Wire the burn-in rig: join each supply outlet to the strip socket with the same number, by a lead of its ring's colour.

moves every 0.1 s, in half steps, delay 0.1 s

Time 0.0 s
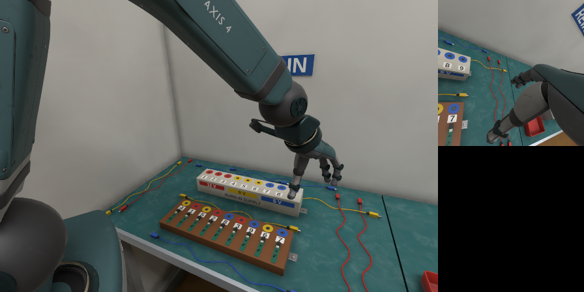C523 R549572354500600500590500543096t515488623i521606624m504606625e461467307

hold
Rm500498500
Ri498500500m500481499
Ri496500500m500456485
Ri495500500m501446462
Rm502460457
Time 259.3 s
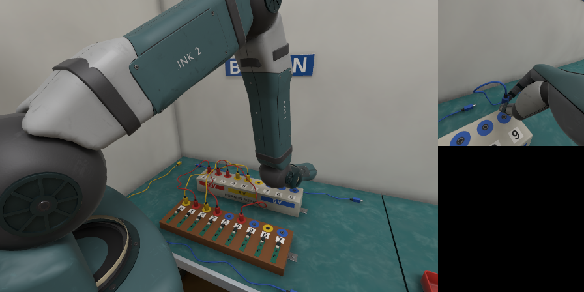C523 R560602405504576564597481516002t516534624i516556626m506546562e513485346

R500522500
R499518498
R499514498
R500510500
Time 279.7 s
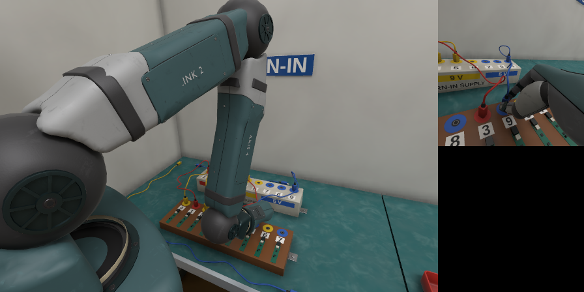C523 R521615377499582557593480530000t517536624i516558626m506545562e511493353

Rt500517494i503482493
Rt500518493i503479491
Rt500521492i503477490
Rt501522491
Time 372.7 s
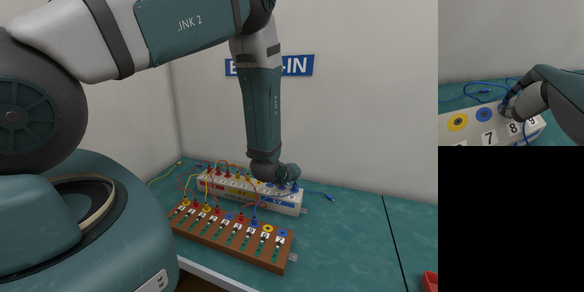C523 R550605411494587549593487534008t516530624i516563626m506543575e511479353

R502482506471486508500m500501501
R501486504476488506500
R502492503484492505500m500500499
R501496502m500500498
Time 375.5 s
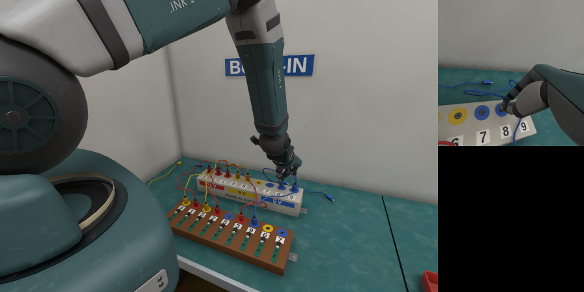C523 R550602411486595529590500544000t515536625i517552626m506543566e509473352

R502508499t501514496i502487495
R502510499t501515495i502485494m500501498
R502512499t501517494i502483493
R502512499t502519493i503482492m500501498
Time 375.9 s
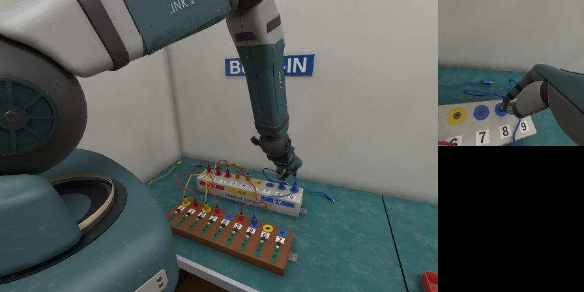C523 R550602411486595529590500544000t515537625i519552626m506544564e510474352

R500514500i501481492
R500514500
R500514500
R499516498
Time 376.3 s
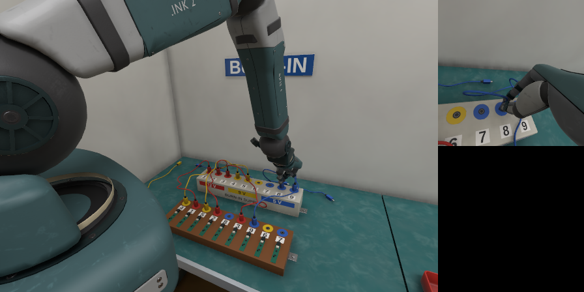C523 R551603411486594530590500544000t514537624i518552626m506545562e510475352

R499518498
hold
hold
R499508498
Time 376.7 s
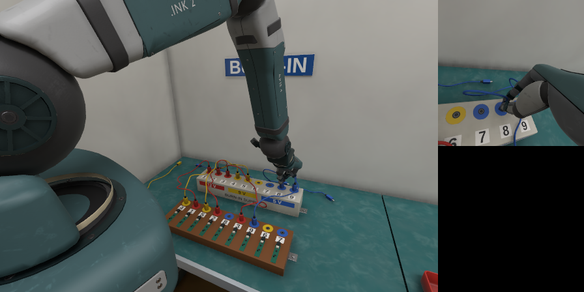C523 R551603411486594530590499544000t514537624i518552626m506545562e510475352

R499498498i502481492
R499498498t502512496i501488495m500500503
R499498498t501500499i499502499m500499506
Rt501492500i498512500m500499510
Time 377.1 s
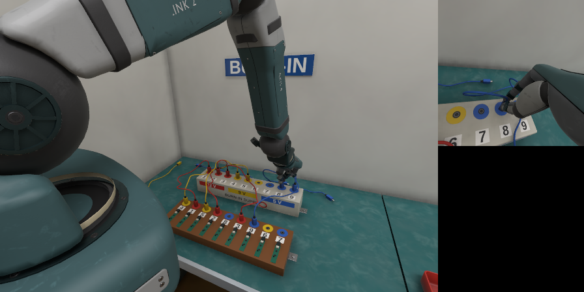C523 R550603411486595529590500544000t514537624i517554626m506544565e510474352

Rt501491500i498511499m500499508
Rt501492500i498510499m500500505
Rt500497500i499504500m500500502
Ri500501500
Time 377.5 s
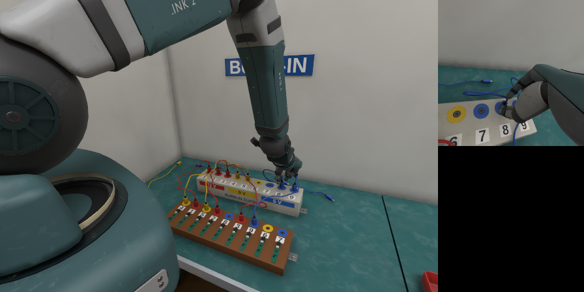C523 R550603411486595529590500544011t515529624i515565625m506543574e510474352

R500496500500500500500
R504478495
R505456491500502500500t500497500i499503500
R507436487
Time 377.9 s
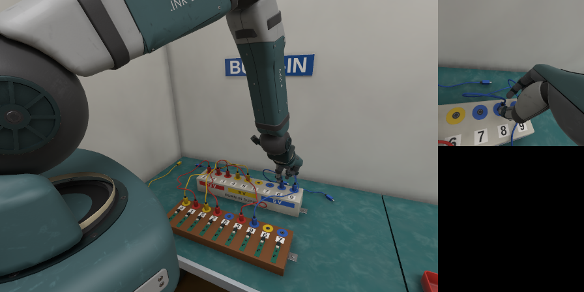C523 R551598410486595529590500543011t515528624i515565625m506543574e509470350

R505428486498498497500t500498500i500502500
R504426492494488489500
R500428497491478482500
R498430501490474477500
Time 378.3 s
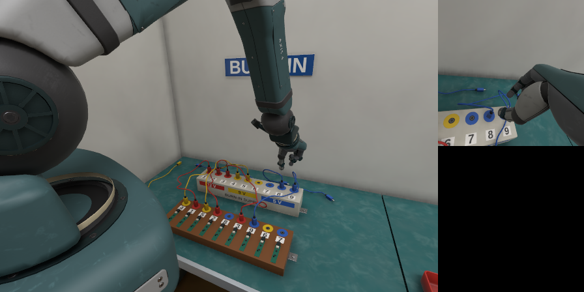C523 R552583408491596525586495550014t515526624i515567625m506543574e505458345

R498432501490474477500
R503436500489474476500
R510446500489474476500
R522464498490480477500
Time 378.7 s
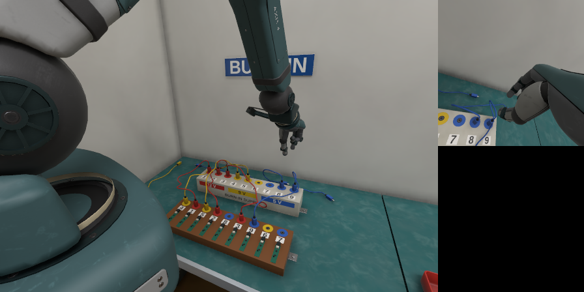C523 R553570407504598517573485567014t515526624i516567625m506543574e500450340

R529482495492486483500
R534494494493490485500
R537500492493490485500
R548508490490488480500
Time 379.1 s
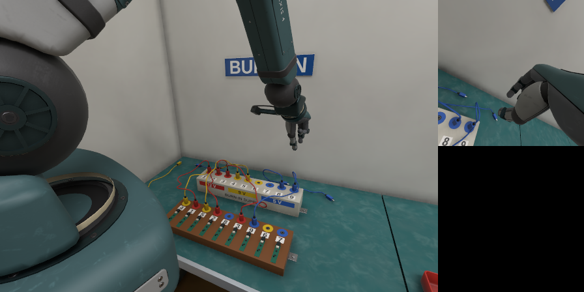C523 R560567406515598512565481574014t515526624i516567625m506543574e501450338

R560514489489486476500
R569520487486484473500
R572524485484484472500
R571524483482484471500
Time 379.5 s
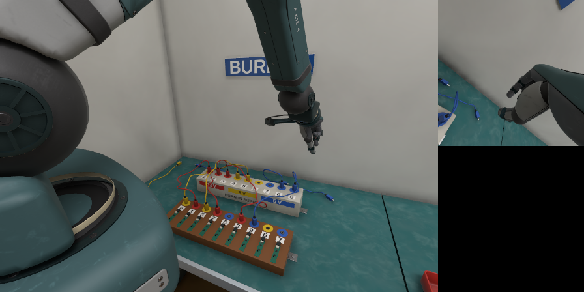C523 R575571403532595505552478582014t515526624i516567625m506543574e508456339

R569524484482484471500
R569526484482484471500
R569526485482484471500
R569526485480484470500
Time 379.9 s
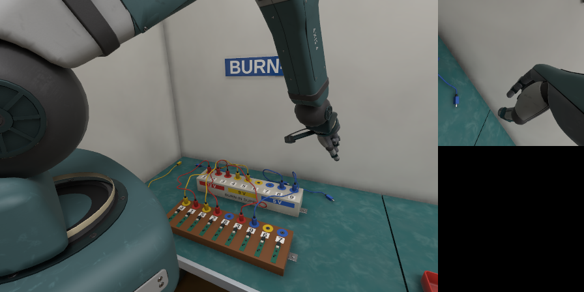C523 R590576400551586498537480591014t515526624i515567625m506543574e515464340

R565526485481486472500
R554534488481486472500
R541542491481484472500
R525554493479482473500
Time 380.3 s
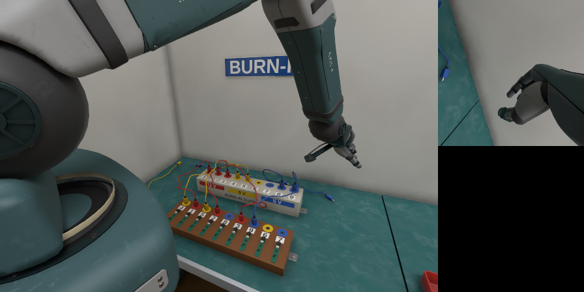C523 R602583397568573493523488597014t515526624i515567625m506543574e521475340

R512562496479482473500
R503570498482482473500
R497572500484486477500
R497566500490490487500
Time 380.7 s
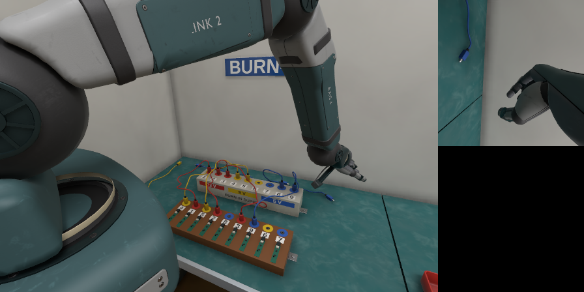C523 R604597397581558493510498600014t515526624i516567625m506543574e524488343

R498550501496496495500
R498528501
hold
R500500500500500500500
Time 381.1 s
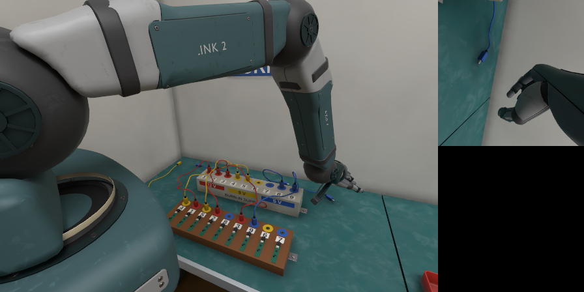C523 R604603397583556493508500600014t515526624i516567625m506543574e525495344

hold
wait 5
R501488502505504506500
R501474502510508513500
R503462500515514519500
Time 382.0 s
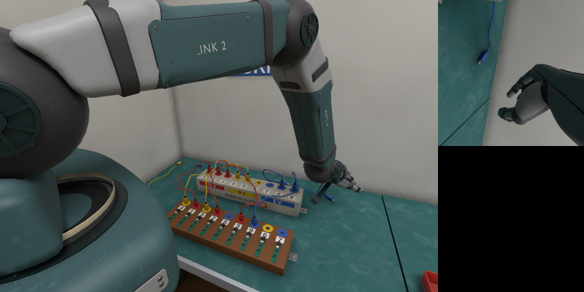C523 R604602397581558493510498599014t515526624i516567625m506543574e525492344

R502454499518518524500
R502452499519520528500
R504452499519520528500
R504452499518520527500
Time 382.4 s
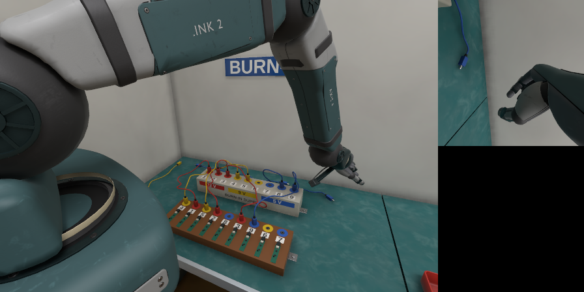C523 R604593397568573492524488596014t515526624i516567625m506543574e524482342

R503454500520522525500
R501462502520522525500
R498472504518522527500
R495484509518522527500
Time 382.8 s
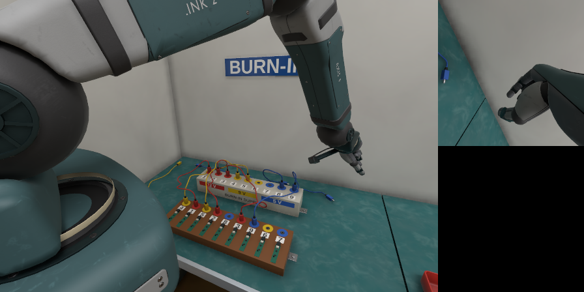C523 R604585397552585494541481589014t515526624i516567625m506543574e522475339

R491498512518520524500
R491508512516518521500
R490514510513514517500
R487518510511514517500
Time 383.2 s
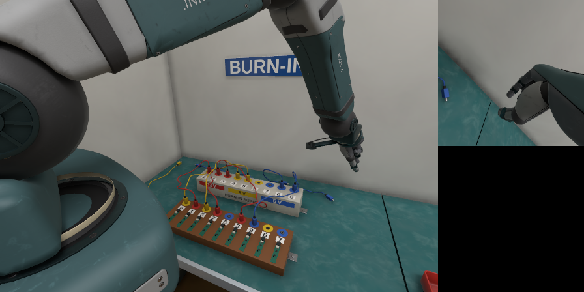C523 R602585400536593499557479580014t515526624i516567625m506543574e522476340

R487524513511514517500
R485530514513518520500
R485536514516522523500
R487540513517524525500
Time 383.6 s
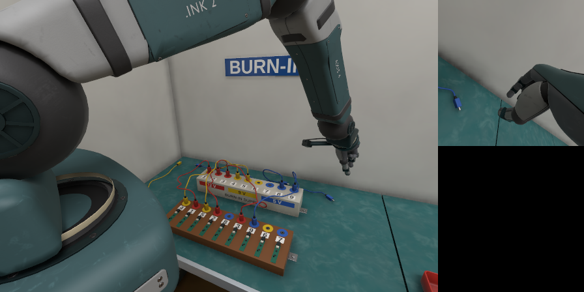C523 R598591403523597504569481570014t515526624i516567625m506543574e522480342

R489542511517524525500
R489542511516524523500
R490542510516526523500
R489544509516526523500
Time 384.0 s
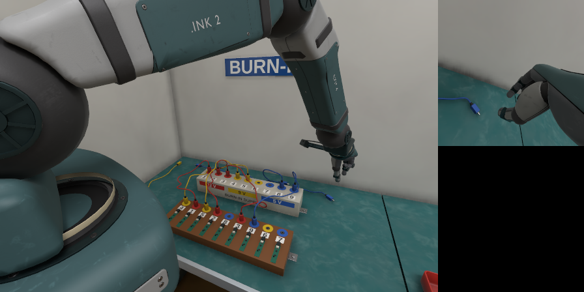C523 R595600405507599513583487554014t515526624i516567625m506543574e524487344

R489546509514526522500
R491548507514526522500
R492550509513524520500
R494550505507516512500
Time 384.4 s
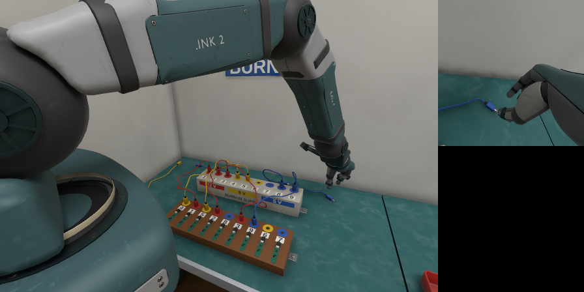C523 R593609408494597523593497536014t515526624i516567625m506543574e524496345

R498546501504506505500
R502528499
hold
hold
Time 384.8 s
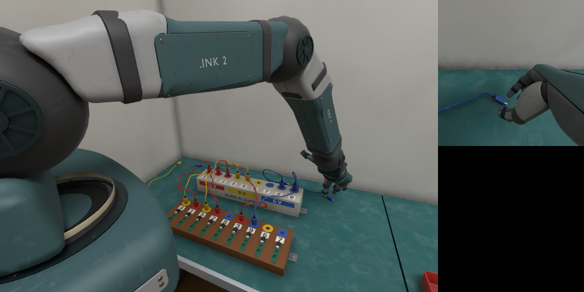C523 R592617408491596526595500532014t515526624i516567625m506543574e525501346

R499500498
R501502502
R507510509
R512518519
